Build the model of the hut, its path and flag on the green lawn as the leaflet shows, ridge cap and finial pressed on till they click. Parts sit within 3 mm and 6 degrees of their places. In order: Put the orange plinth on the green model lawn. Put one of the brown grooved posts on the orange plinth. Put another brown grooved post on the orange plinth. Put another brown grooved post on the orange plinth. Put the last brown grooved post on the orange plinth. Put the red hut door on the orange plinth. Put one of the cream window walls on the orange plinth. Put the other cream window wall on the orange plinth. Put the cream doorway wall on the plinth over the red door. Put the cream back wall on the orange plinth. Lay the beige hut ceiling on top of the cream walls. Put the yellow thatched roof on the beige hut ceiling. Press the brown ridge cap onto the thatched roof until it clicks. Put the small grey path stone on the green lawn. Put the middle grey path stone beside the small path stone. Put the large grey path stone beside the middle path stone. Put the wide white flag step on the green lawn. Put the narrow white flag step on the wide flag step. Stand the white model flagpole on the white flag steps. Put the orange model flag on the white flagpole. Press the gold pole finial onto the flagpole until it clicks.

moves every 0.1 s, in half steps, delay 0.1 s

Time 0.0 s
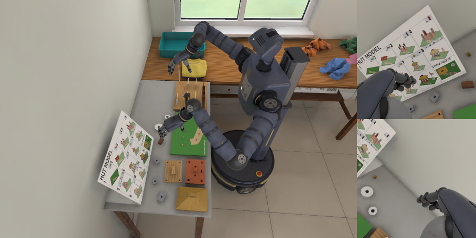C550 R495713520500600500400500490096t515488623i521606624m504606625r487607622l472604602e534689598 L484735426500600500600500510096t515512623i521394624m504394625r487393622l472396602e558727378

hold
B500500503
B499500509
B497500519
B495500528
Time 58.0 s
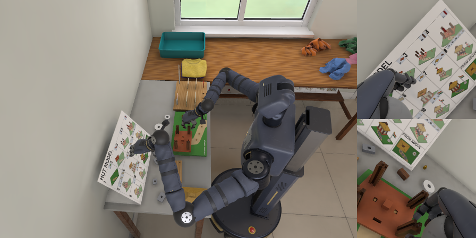C550 R506773461501600500401501513015t515526624i515568626m506543570r490541562l478540556e567731531 L452735394500600500594500467096t515512623i521394624m504394625r487393622l472396602e499728320

R503468503m500500502r500500502
R508468528m500500502r500500502
R515474555m500500502l501500501
R523480578r500499501l501500501e580478542
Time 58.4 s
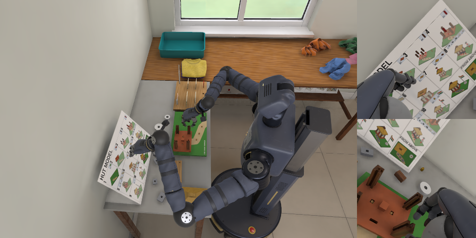C550 R507767466501600500401501513015t515526624i515568626m506542572r490541565l478540558e572727535 L452735393500600500594500467096t515512623i521394624m504394625r487393622l472396602e499728320

R527488591m500501501e598478544
R527492597m500501501l500499501e607484538
R527494597m500501501e607486530
R526496598e600482520
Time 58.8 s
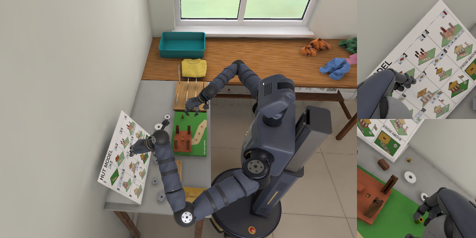C550 R512765483501600500401501513015t515526624i515568626m507543573r490540566l479540559e589724541 L452735394500600500594500467096t515512623i521394624m504394625r487393622l472396602e499727320

R526498598
R524496596
R526496595
R526498598501500501500
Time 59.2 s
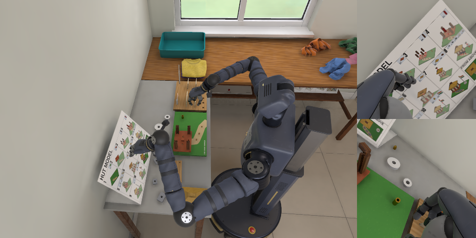C550 R518764505501600500401501513015t515526624i515568626m507543574r490540566l478539559e611721544 L452735394500600500594500467096t515512623i521394624m504394625r487393622l472396602e499728320

R526500598
R526500598
R524498596
R524498596
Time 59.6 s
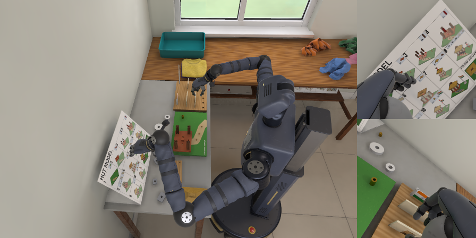C550 R524764526500600500401500513015t515526624i515568626m507543574r490540566l478539559e626718543 L452735394500600500594500467096t515512623i521394624m504394625r487393622l472396602e499728320

R524500596
R524500594
R524498588
R518498570
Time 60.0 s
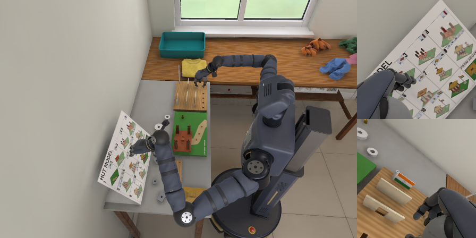C550 R529764548500600500401500513015t515526624i515568626m507543574r490540566l478539559e633716541 L452735394500600500594500467096t515512623i521394624m504394625r487393622l472396602e499728320

R512500547
R505500523
hold
hold
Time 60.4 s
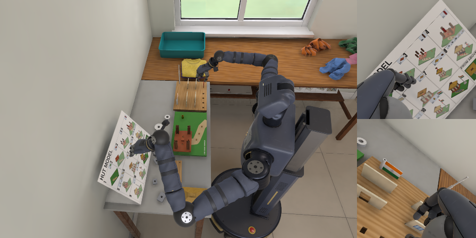C550 R532764559500600500401500513015t515526624i515568626m507543574r490540566l478539559e634716541 L452735394500600500594500467096t515512623i521394624m504394625r487393622l472396602e499728320

hold
Rt500496501i500505501m499500505
Rt500485502i501516502m499504521
Rt500472501i504528500m498525542
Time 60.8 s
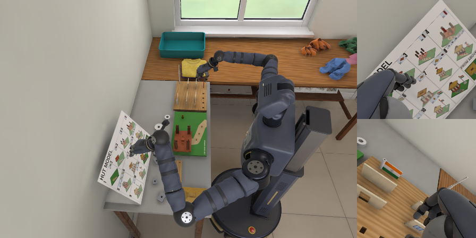C550 R532764559500600500401500513023t515521625i515575627m506543581r490540566l478539559e634716541 L452735394500600500594500467096t515512623i521394624m504394625r487393622l472396602e499728320

Rt500468499i508530498m498548544
Rt500476497i506521497m501558528
Ri505510498m502537508
Rm502519500
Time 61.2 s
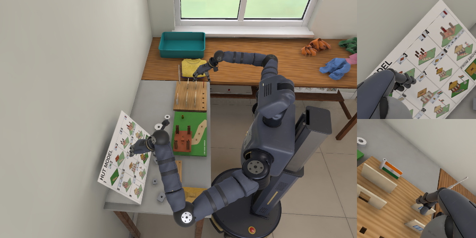C550 R532764559500600500401500513095t515490624i522604625m505596626r490540566l478539559e634716541 L452735394500600500594500467096t515512623i521394624m504394625r487393622l472396602e499728320

R501500501
Rt500504501i500495501m500495500
R501500501t500511501i500488500m500488500
R503502503t500513501i500490500m500488500
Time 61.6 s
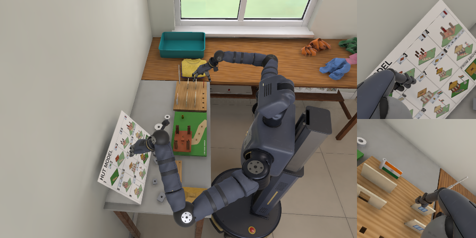C550 R532764559500600500401500513096t515490624i523600626m506601625r490540566l478539559e634716541 L452735394500600500594500467096t515512623i521394624m504394625r487393622l472396602e499728320

R503502506t500513500i500494499m500488500
R501502507t500512500i500491499m500488500
R503504509t500513500i500489500m500488500
R504506507500498500500t500513500i500489500m500488500
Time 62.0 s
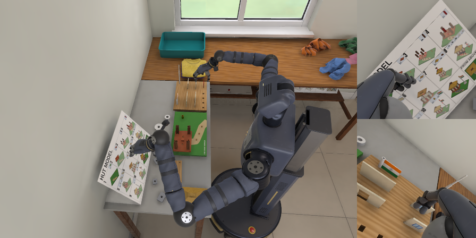C550 R533764560500600500401500513064t515507624i523587625m506585625r490540566l478539559e634716541 L452735394500600500594500467096t515512623i521394624m504394625r487393622l472396602e499728320

R506504509t500511500i500488500m500488500
R506504511t500510500i500488500m500488500
R504506513500498500500t500509500i500488500m500489500
R504508513t500509500i500495500m500495500
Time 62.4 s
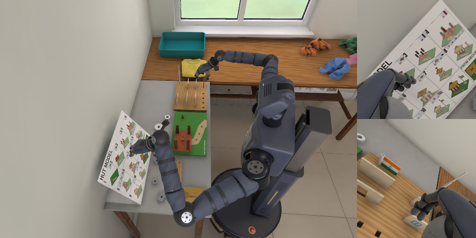C550 R534765562500600500401500512035t515521624i523572626m506570625r490540566l478539559e634716541 L452735394500600500594500467096t515512623i521394624m504394625r487393622l472396602e499728320

R505508514t500503500i500494500m500496500
R507508516500498500500t500504500
R507508516t500502499i500498499
R505510514500498500500t501508498i500496499m500496499r500500498l501500499
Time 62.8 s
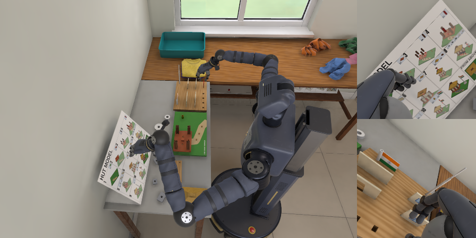C550 R535767566500600500401500510022t515528624i523565625m506565625r490540566l478539559e634716541 L452735394500600500594500467096t515512623i521394624m504394625r487393622l472396602e499728320

R505510517t500501500i500499500m500499500r501500500l501500500
R505510514500498500500t500505499i500496500m500497499r500500499l501500499
R504508513t500509498i499495499m500496498r500500497l500500498
R506508511500498500500t500498500i500501500m500502500r500500501l500500501
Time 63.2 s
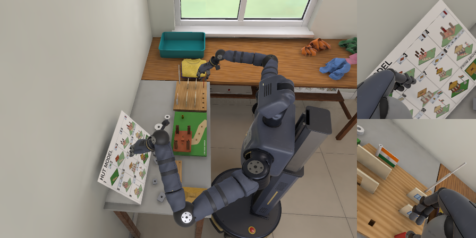C550 R536769569500600500400500509015t515532623i523562625m506562625r490540565l479539559e634716541 L452735394500600500594500467096t515512623i521394624m504394625r487393622l472396602e499728320

R504508510t500495501
R504508510r500500502
R501508507500498500500
R503508506t500499501
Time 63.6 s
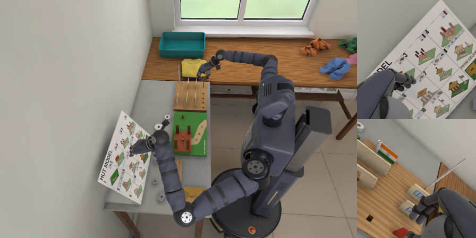C550 R537771571500600500400500508019t515530624i523564625m506564625r490540566l479539560e634716541 L452735394500600500594500467096t515512623i521394624m504394625r487393622l472396602e499728320

R501508504
R501506501
R500506500
R500504500
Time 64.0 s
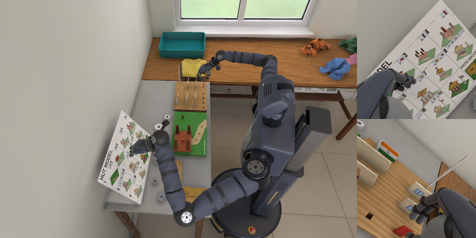C550 R537773572500600500400500507020t515529625i523564625m506564625r490540566l479539560e633717541 L452735394500600500594500467096t515512623i521394624m504394625r487393622l472396602e499728320

R500504500
R500504500
hold
hold
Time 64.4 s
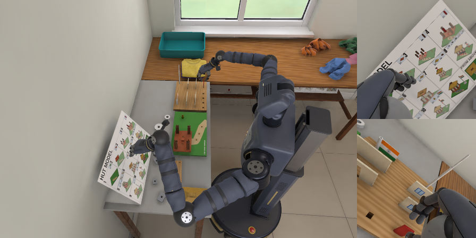C550 R537774572500600500400500507020t515529625i523564625m506564625r490540566l479539560e633717541 L452735394500600500594500467096t515512623i521394624m504394625r487393622l472396602e499728320

hold
R500508500501498501500
R500516500
R500518500
R500518500
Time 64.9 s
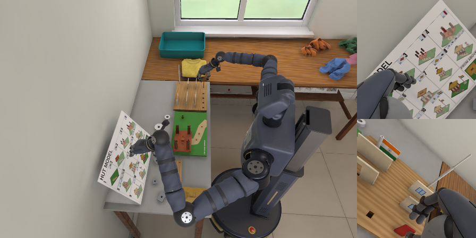C550 R537776572500600501400500506020t515529625i523564625m506564625r490540566l479539560e633717541 L452735394500600500594500467096t515512623i521394624m504394625r487393622l472396602e499728320

R500516500
R500512500
R500506500
hold
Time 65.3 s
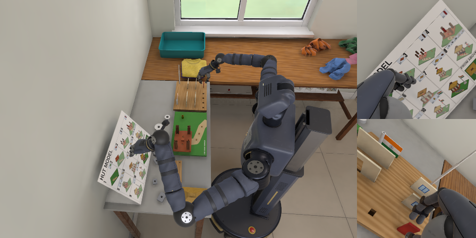C550 R537779572500600500400500506020t515529625i523564625m506564625r490540566l479539560e633717541 L452735394500600500594500467096t515512623i521394624m504394625r487393622l472396602e499728320

hold
Rt500506500i500496501m500496501
hold
Rt500506500i500495500m500495500
Rt500506499i500493499m500494499
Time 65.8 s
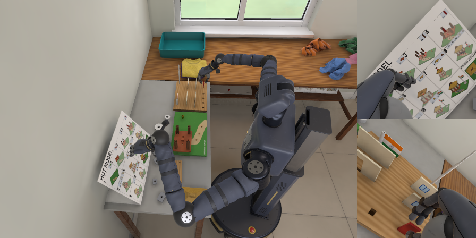C550 R537779572500600500400500506012t515534625i524561626m506561626r490540566l479539560e633717541 L452735394500600500594500467096t515512623i521394624m504394625r487393622l472396602e499728320

Rt500505500i500493500m500494500
Rt500505500i500494500m500495500
Rt500504500i500495500m500495500
Rt500502499i500497499m500499499
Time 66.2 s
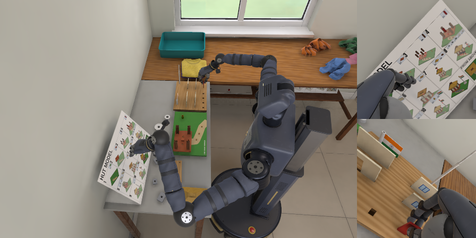C550 R537779572500600501400500506002t515538625i524554626m506555626r490540566l479539560e633717541 L452735394500600500594500467096t515512623i521394624m504394625r487393622l472396602e499728320

Rt500507497i499496498m500498498r500500499l500500499
Rt501510496i499495498m500497498r500500497l501500497
R500492500
R499478499r500500497l501501497
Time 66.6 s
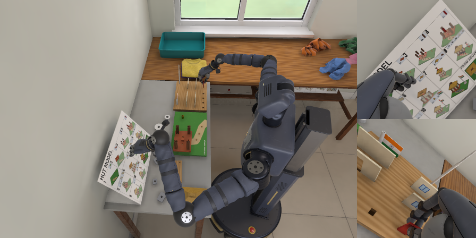C550 R537779572500600500400500506000t515539624i524553626m506555625r490540565l479539559e633717541 L452735394500600500594500467096t515512623i521394624m504394625r487393622l472396602e499728320

R499466490m500496498r500500497l501500497
R495456474i498495498
R488452453r500500497l500500498
R482452430
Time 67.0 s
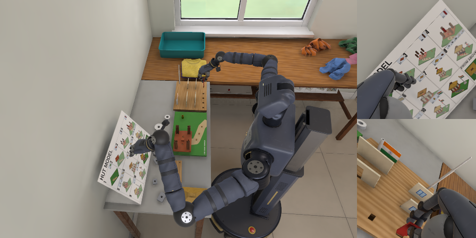C550 R536773570500600501400500506000t515539624i524553626m507555625r490540561l479539555e634716541 L452735394500600500594500467096t515512623i521394624m504394625r487393622l472396602e499728320

R477456413r500501497l500500498
R473464406
R473474403l500501498
R474480402
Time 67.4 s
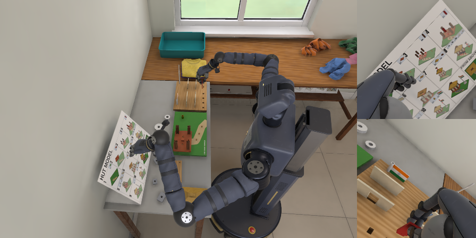C550 R532763552500600501400500507000t515539624i524553626m507555625r491540558l479539553e635716541 L452735393500600500594500467096t515512623i521394624m504394625r487393622l472396602e499728320

R476482401r499501499
R476484401497502500500e467504510
R477484399e457502511
R479484398r500501499l500501499e450504512
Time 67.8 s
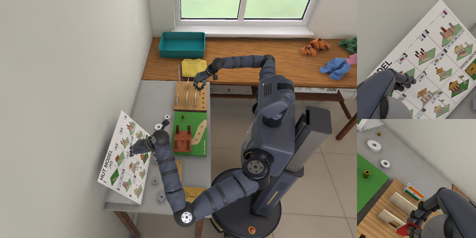C550 R526759530500600500400500507000t515539624i524553626m507555625r490541557l479540552e629717542 L452735394500600500594500467096t515512623i521394624m504394625r487393622l472396602e499727320

R480486399e443508511
R481486401e432506508
R481486401e424504505
R481486398e409504499
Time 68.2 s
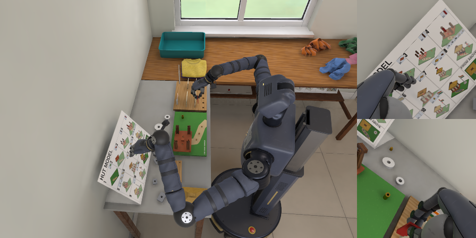C550 R521756508500600500400500508000t515539624i524553626m507555625r490542556l478541551e617718544 L452735394500600500594500467096t515512623i521394624m504394625r487393622l472396602e499727320

R481488398e402504495
R483488399e398502487
R483490399e393500479
R483494397e387498470
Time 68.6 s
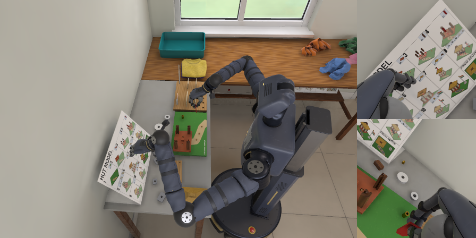C550 R517753485500600500400500508000t515539624i524553626m507555625r490542556l478541551e595719543 L452735394500600500594500467096t515512623i521394624m504394625r487393622l472396602e499727320

R484500398e385498456
R481504398e386500446
R477520405500500500500e397508444
R474542413e412522441
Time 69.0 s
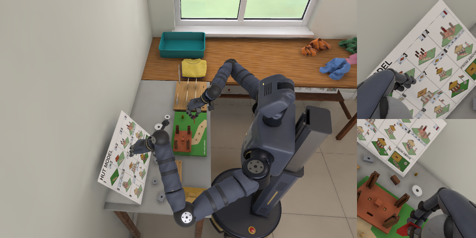C550 R513752463500600500400500508000t515539624i524553626m507555625r490542556l478541551e570718534 L452735394500600500594500467096t515512623i521394624m504394625r487393622l472396602e499727319

R473558435e437534450
R471572461e466536468
R478572483e487542481
R487554496e500532494
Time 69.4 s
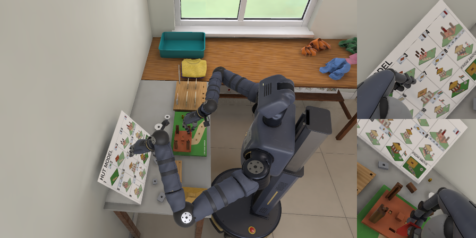C550 R507765448500600500400500508000t515539624i524553626m507555625r490542556l478541551e556724524 L452735393500600500594500467096t515512623i521394624m504394625r487393622l472396602e499727320

R494532503
R497514503t502509497r500501500
hold
hold
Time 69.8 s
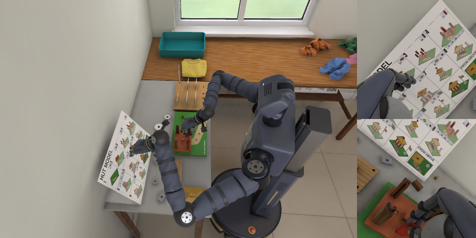C550 R505773447500600500400500508000t515539624i524553626m507555625r490543556l478541551e556729523 L452735394500600500594500467096t515512623i521394624m504394625r487393622l472396602e499727320

hold
R503500500500504506500
R504500499500508508500
R506500500500510508500
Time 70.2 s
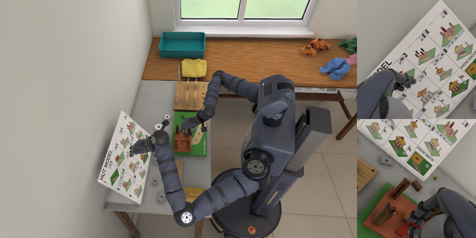C550 R505773447498600500400498509000t515539624i524553626m507555625r490543556l478541551e556730523 L452735394500600500594500467096t515512623i521394624m504394625r487393622l472396602e499727320

R503500500500510508500
R501504501500506506500
R501506501
R500508500
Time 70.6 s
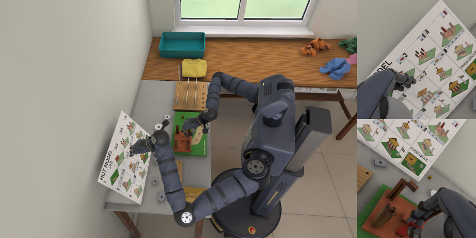C550 R505773447493600500401493515000t515539624i524553626m507555625r490543556l478541551e555731522 L452735393500600500594500467096t515512623i521394624m504394625r487393622l472396602e499727320

R501510499
R501512499
R500514500
hold
